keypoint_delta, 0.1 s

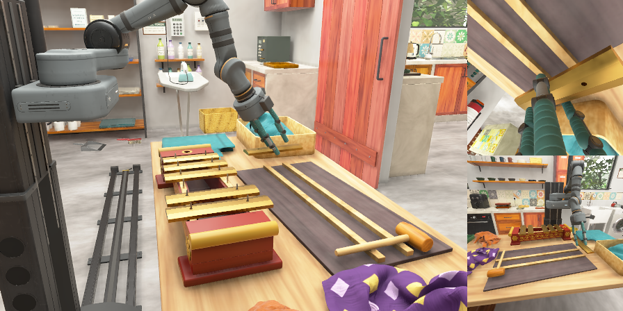R 141 350 1144, 51 84 19, -80 55 -24, 54. Base. Camera 440, 0 32 95, 100 0 0

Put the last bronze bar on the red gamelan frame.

R490449490490507497510493503 B500500500
